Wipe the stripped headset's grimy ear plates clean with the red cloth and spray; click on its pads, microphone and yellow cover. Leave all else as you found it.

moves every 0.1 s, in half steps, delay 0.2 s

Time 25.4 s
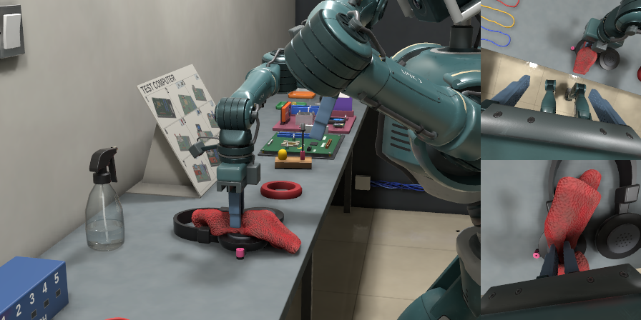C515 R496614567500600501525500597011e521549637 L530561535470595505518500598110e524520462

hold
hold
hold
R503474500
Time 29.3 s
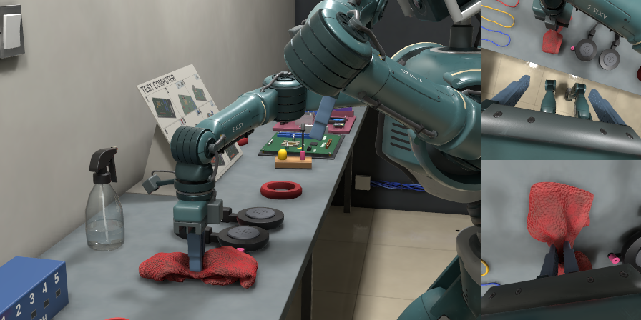C515 R478620530500600500520500598011e519556592 L530561535470595505518500598110e524520462

R500502500500498500540
R500500500500500500536
hold
hold
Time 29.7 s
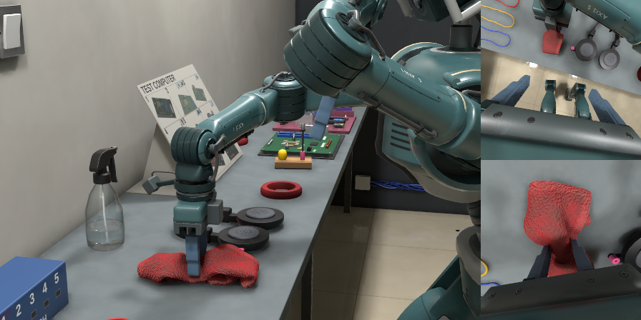C515 R478620530500600500519500598043e519556592 L530561535470595505518500598110e524520462

hold
hold
hold
R500490500 L493510507
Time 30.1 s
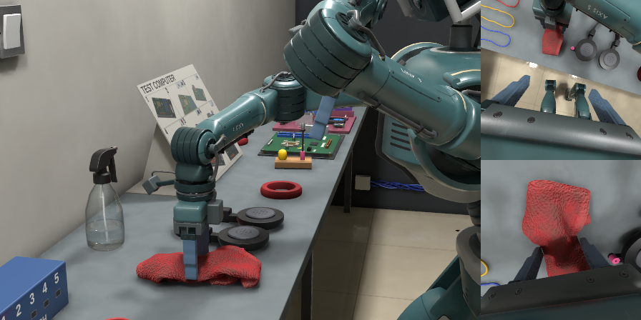C515 R478620530500600500520500598070e519556592 L530561535470595505518500598110e524520462

R500466500 L480530527500502500500
R501440504 L466550546
R498424511 L456564558500502500500
R493422525 L453570562500504500500
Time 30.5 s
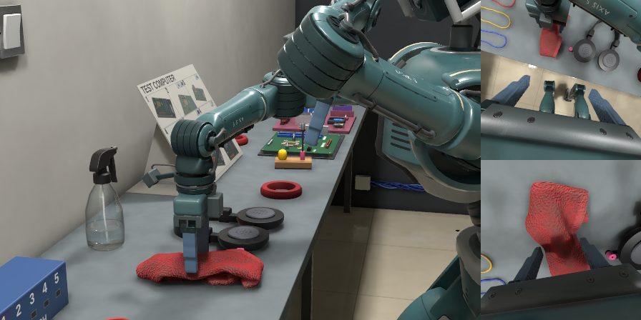C515 R478615530500600500520500598070e519554592 L527565539470595506519500598110e522521464

R487432551501502502500 L452572564
R481446577502504503540 L450572565503504500500
R476460591502506503500 L450572567
R475470593502506503500 L452570564500502500500
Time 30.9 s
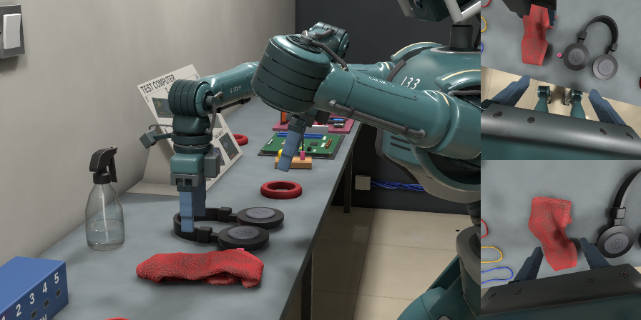C515 R476599538499600501521499598070e518546598 L517580552471596506521501598110e513528475

R477472595501506504500 L452570564500504500500
R478472597501506504500 L452568561
R475472596502506503500 L461558552e490528544
R475472593502504503500 L472542537500502500500
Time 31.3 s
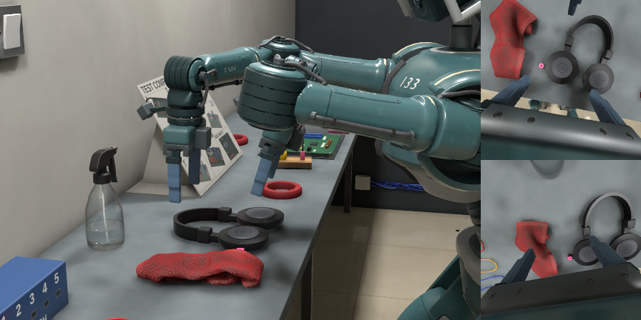C515 R471592558496600502525500597105e517541616 L506595566472596507523500597110e508537487

R477472595501504504500 L486520518
R479474591501506504500
R482478574502506503500
R485484552
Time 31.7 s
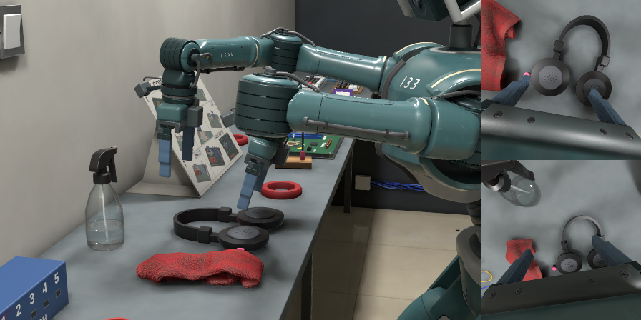C515 R465586579492600502529500596110e520538631 L501603572472596507524501597110e506542495

R494492526
L498500501
R500500500
L500500500
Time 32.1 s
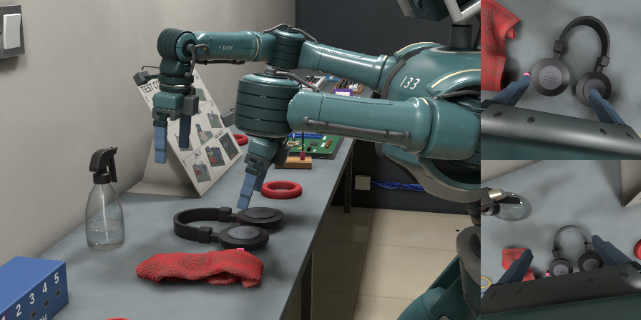C515 R463583588491600503530499595110e522537637 L501602572472596507524500597110e506542495

hold
B500497500
B499493500
B498489500
B497485500
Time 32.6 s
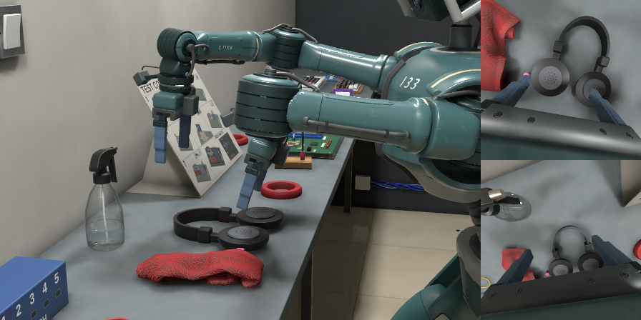C515 R463583588491600504531499595110e522537638 L501602572472596507524500597110e506542495

B497481500
B497478500
B496475500
B495472500
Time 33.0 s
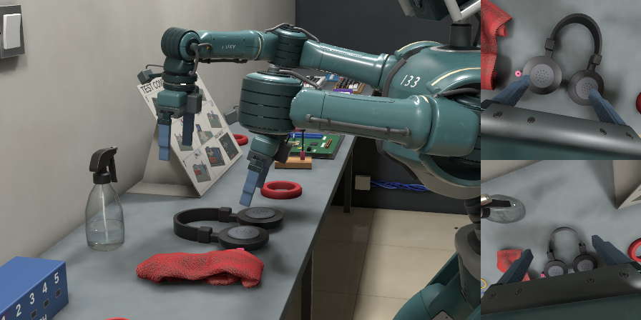C515 R465583594492600504531499595110e524537644 L503602578472596507524500597110e508542501

B495469499
B495467499
B494465500
B494464500
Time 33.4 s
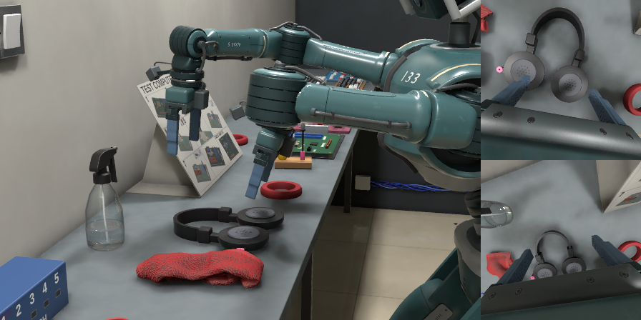C515 R468583606491600504531499595110e527537655 L506602590472596507524500597110e511542513

B494462500
B494461500
B494461500
B494462499
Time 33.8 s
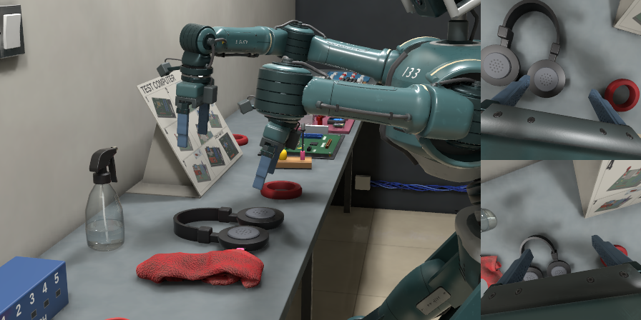C515 R472583622491600504531499595110e531537671 L510602605472596507524500597110e515542528

B494463499
B494463500
B494464500
B494466500
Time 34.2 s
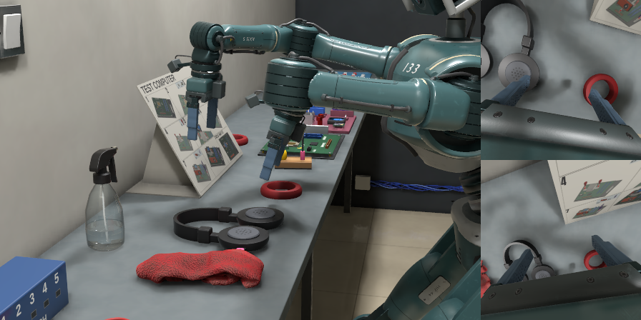C515 R476583638492600504531499595110e536537687 L514602622472596507525500597110e519542545

B495469500
B495472500
B496474500
B496477500
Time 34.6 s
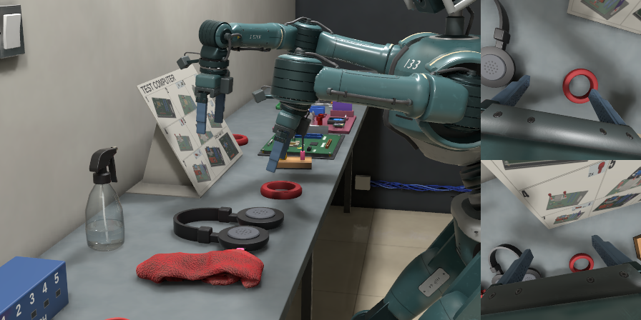C515 R480583653491600504531499595110e539537702 L518602636472596507525500597110e523542559

B497480500
B497484499
B498488500
B499492500
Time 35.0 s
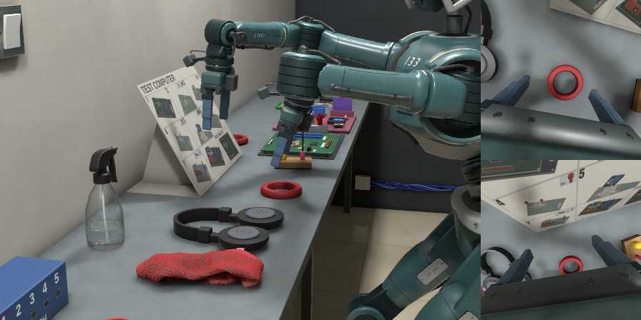C515 R483583663491600504531499595110e542537712 L521602646472596507525500597110e526542569

hold
hold
hold
hold
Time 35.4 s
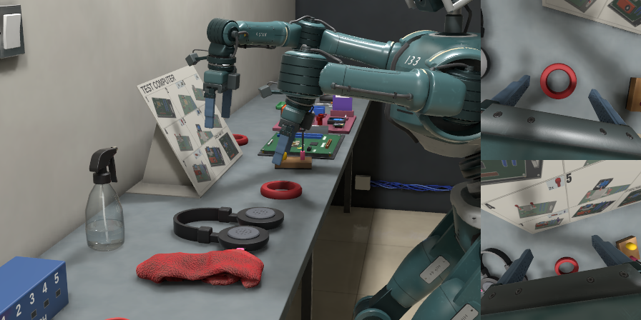C515 R484583667491600504531499595110e543537716 L521602650472596507525500597110e527542573

hold
R524492527501502502500
R548482554500504503500
R563476575501504504500
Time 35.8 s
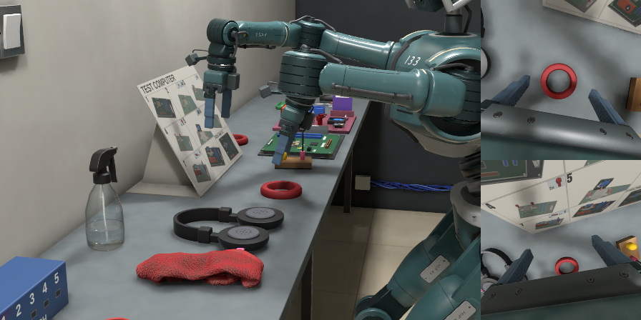C515 R484583666492600504531499595110e543537715 L521602650472596507525500597110e527542573

R567476580501504504500
R560480588502506503500
R551482596502506503500
R541488606502506503500
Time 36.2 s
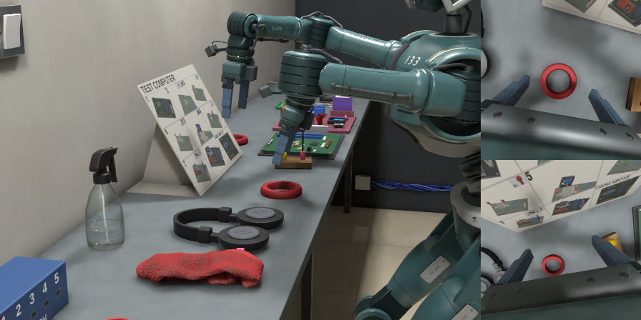C515 R496579681488599505534500594110e553535733 L521602650472596507525500597110e527542573

R530492608502506503500
R523494609502506503500
R517496611502506503500e566510549
R513498611502504503500e563508541
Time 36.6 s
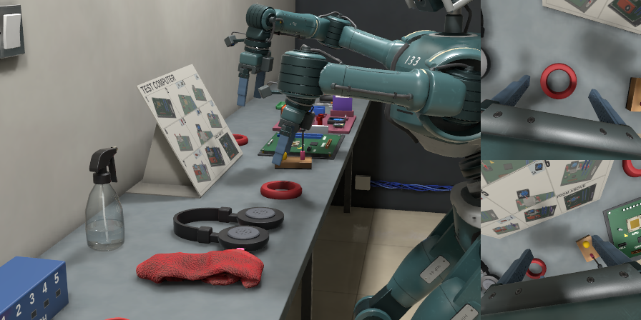C515 R505576703485599507538499592110e567537749 L521602650472596507525500597110e527542573

R508500612502504503500
R505504611502506503500
R503510611502506503500
R495522607502506506500
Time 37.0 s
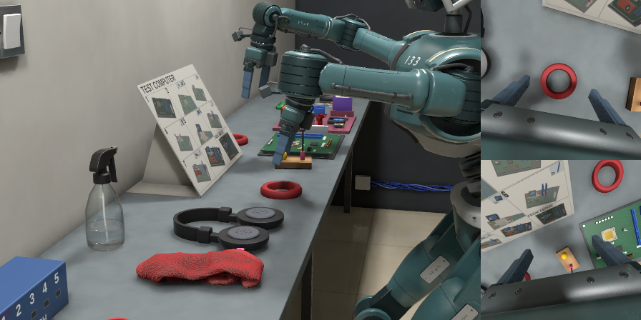C515 R507576727483598508541500591110e581539759 L521602650472596507525500597110e527542573

R484536602502506506500
R478550597503506505500
R472558588503506505500
R466566583503506505500
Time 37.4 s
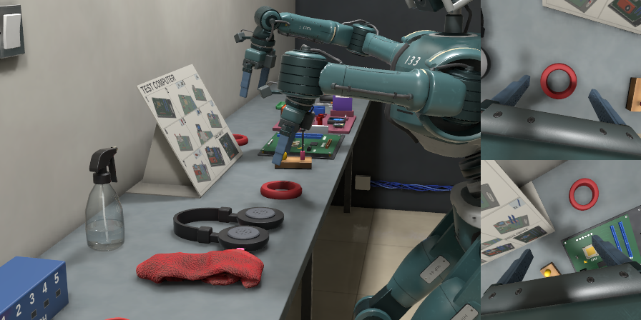C515 R506580750480597510545500589110e588544763 L522602650472596507525500597110e527542573

R462570578503506505500
R461574577503506505500
R462572574503504505500e466514487
R466562563502504503500
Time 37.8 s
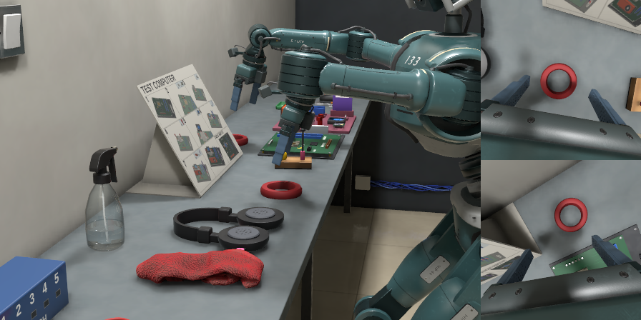C515 R499594769477597513549500587110e587548763 L521602650472596507525500597110e527542573

R472546547502504503500
R483528524
R493508507
hold
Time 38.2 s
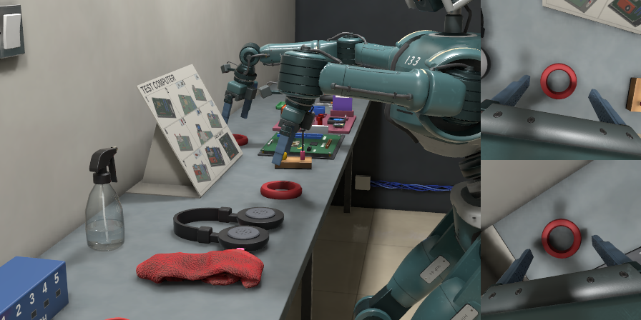C515 R492608783476596515552500585110e579552759 L521602650472596507525500597110e527542573

hold
hold
hold
L500530500
L500560500
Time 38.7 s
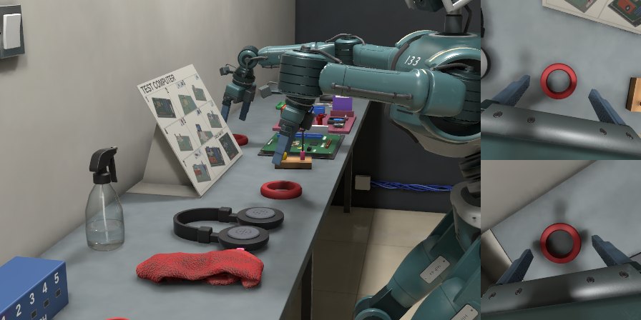C515 R492609784475596515552500585110e579552759 L521602650472596507525500597110e527542573

L498576501
L497574500
L500564500
L500548500
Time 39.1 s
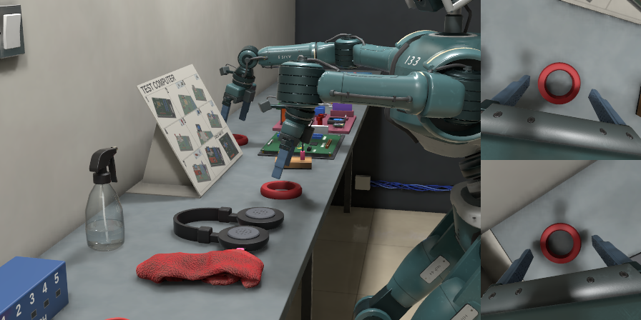C515 R492609784475596516552500585110e579552759 L521613650472596507525501597110e526548574

L500526500
L500508500
hold
L500500500500500500470
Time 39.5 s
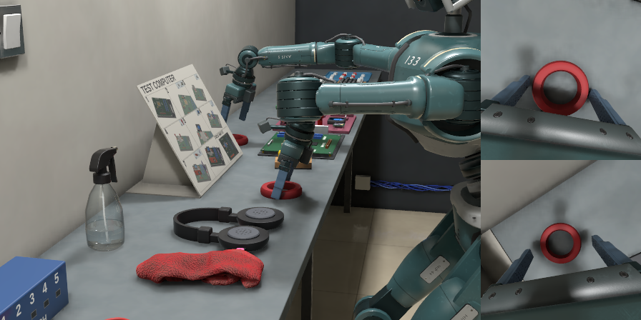C515 R492609784475596515552500585110e579552759 L521623650472596507525501597110e526554574

hold
hold
hold
hold
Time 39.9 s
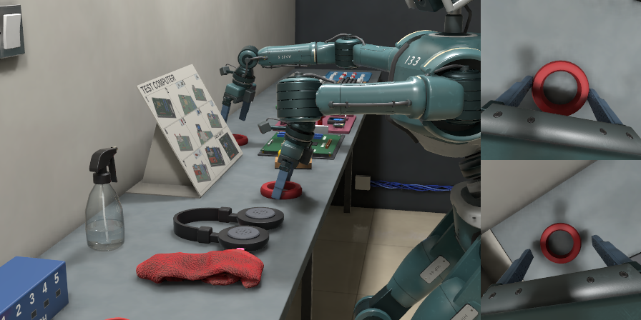C515 R492609784475596515552500585110e579552759 L521624650471596507525501597100e526554574

hold
R495534496 L500472500e500478497
R491564494 L500446500e501462494
R495570496 L500440500
R498552497 L500448500
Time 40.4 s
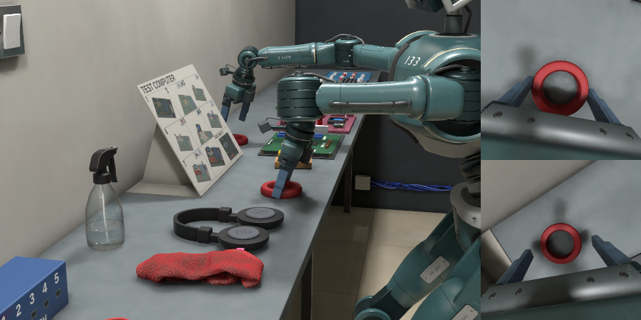C515 R491611783475596515552500585110e578553759 L521622650471596507525500597099e526553574

R502530499 L502470499
L500490500
hold
R500500500500500500470
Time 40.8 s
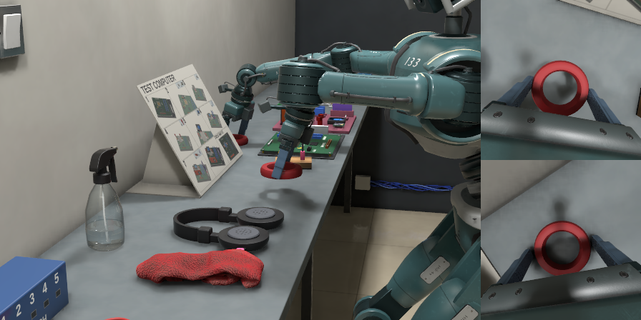C515 R490623783475596515552500585110e576558758 L521611650471596507525500597099e526547573

hold
hold
hold
hold
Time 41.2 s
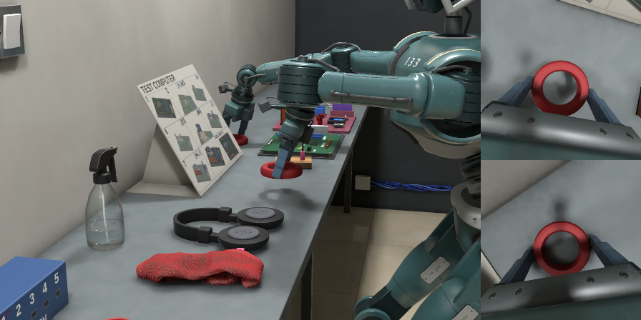C515 R490623783475596516552500585100e576558758 L521611650471596507525500597099e526547573

hold
R500472500 L490484468
R500446500 L481466435
R499436498 L474458411e516476405
R499450498 L471462403e525476397
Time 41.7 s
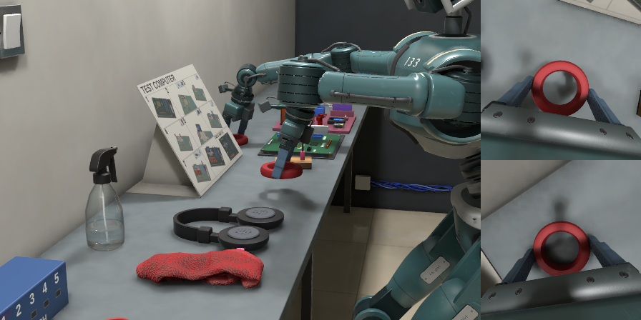C515 R490621783475596515552500585099e577557758 L520610648471596507525501597099e526546571

R500472500 L469472397e534486395
R500490500 L469480394e541498395
L469486394e547504400
L468492393e555504407
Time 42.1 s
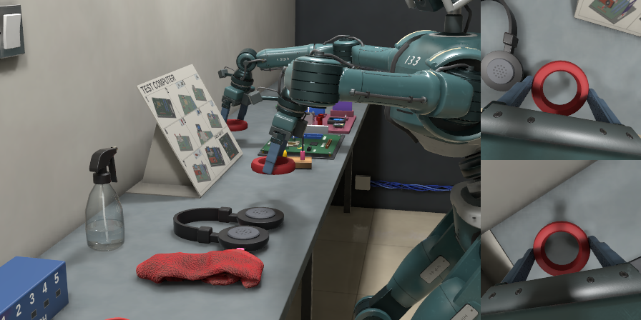C515 R490610783475596515552500585099e577553758 L515602627471596508525500597099e532542549

L468498393e559508414
L470502392e564510420
L470506392
L468512393
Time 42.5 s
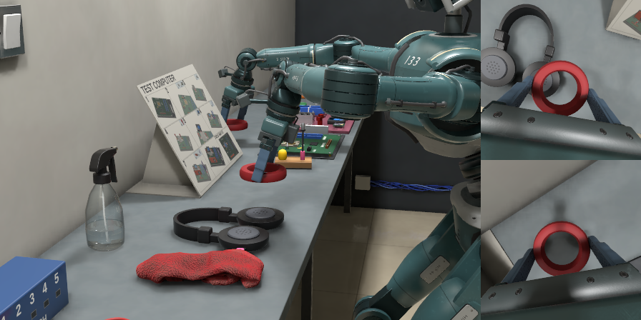C515 R490610783475596515552500585099e577553758 L508600604472596508525500597099e543543528

L469522394
L472528398
L476528411
L480524431
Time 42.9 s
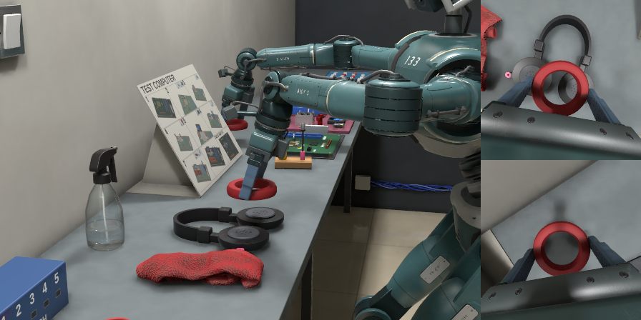C515 R490610783475596515552500585099e577553758 L502603581472596508525499597099e558548514

L488514462
L496504488
hold
hold
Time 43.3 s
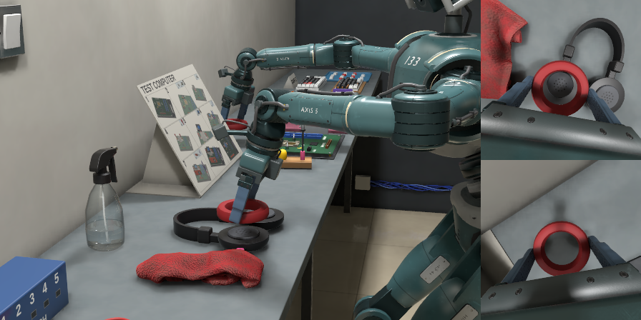C515 R490610783475596516552500585099e577553758 L498607566471595508525499597099e566551509

L502522506
L504542509
L505544507e495504503
L502532503
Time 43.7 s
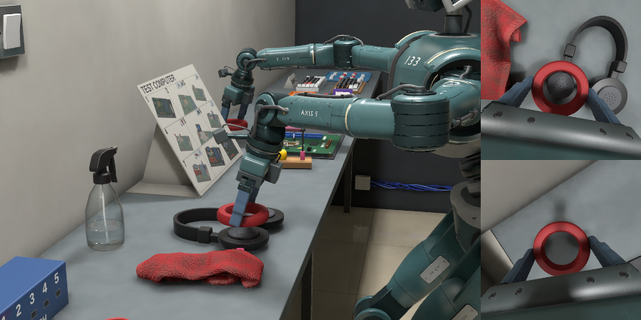C515 R490610783475596516552500585099e577553758 L498611567471596508525500597099e565551509

L501524502
L500522500
L501520502
L500524500
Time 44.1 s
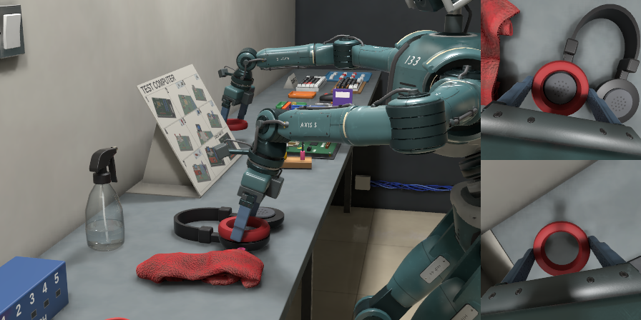C515 R490610783475596515552500585099e577553758 L498617567471595508525500597099e564552509

L500532500499500498500
L502538499
L500538500
hold
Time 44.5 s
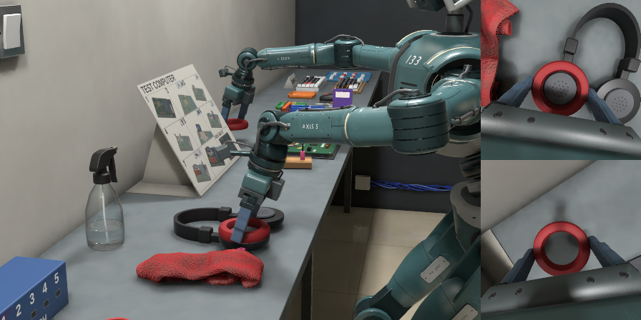C515 R491610783475596515552500585099e577553758 L498617567470595508525500597099e564553509

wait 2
L502526499
L502516499
L500506500
L500496500
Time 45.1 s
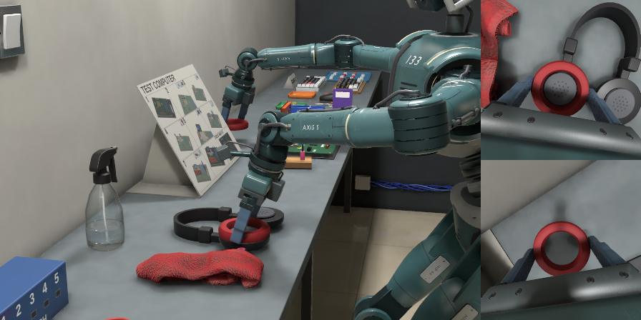C515 R491610783475596515552500585099e577553758 L498618567469595508526500597098e565553509

L500494500
hold
hold
hold
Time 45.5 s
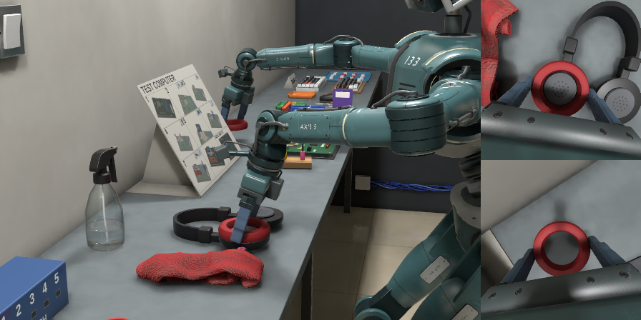C515 R490610783475596516552500585099e577553758 L498617567471596507525500597098e564553509

L500500500
L500504500500500500512
hold
hold
hold
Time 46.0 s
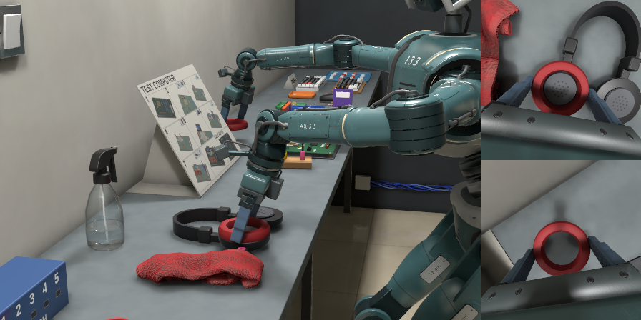C515 R490610783475596516552500585099e577553758 L498617567471596507525501597104e564553509

L500496500
L500468500
L502440506501502502500
L511436536502510503500
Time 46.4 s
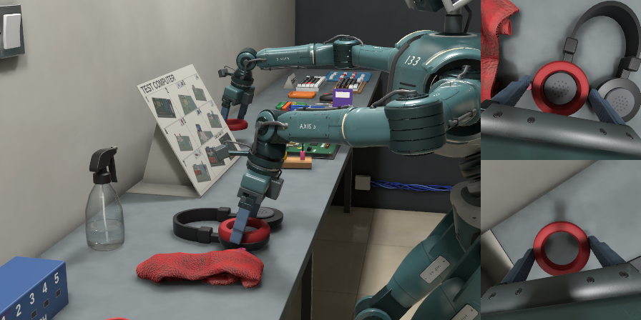C515 R490610783475596516552500585099e577553758 L498617567472596507525500597110e564553509

L521448568502518506460e479482515
L529470592503524508460e467480523
L533490602503526508460
L534498606505528507460
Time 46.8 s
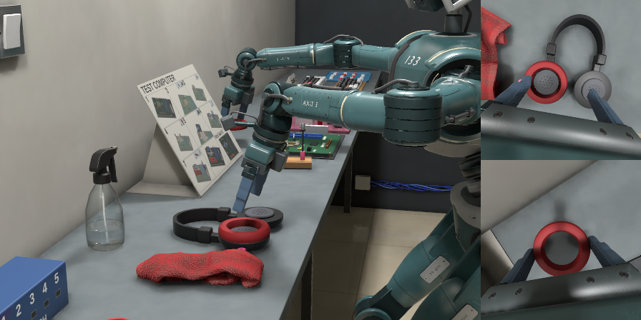C515 R490610783475596516552500585099e577553758 L501604577469594511534500594100e563550510

L535500608506528508460
L535500608506528508460
L535498608506528508467e447492553
L535498608507528507500
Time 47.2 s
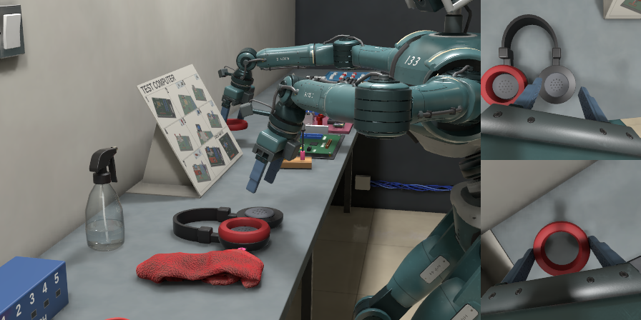C515 R490610783475596516552500585099e577553758 L509604600467592520552500585064e553548518

L534500606507528507500
L536500607507528507500
L536498607507528507500
L536498607508528504500e458498579
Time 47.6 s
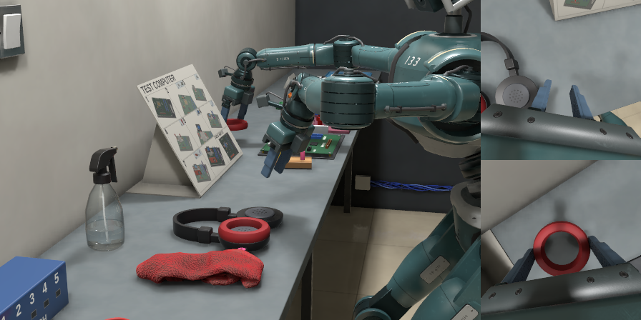C515 R490610783475596516552500585099e577553758 L516604623467589531569500573036e541547530

L536498607508528504500
L536498607509528506500
L538498605509528506500
L538498605508528504500
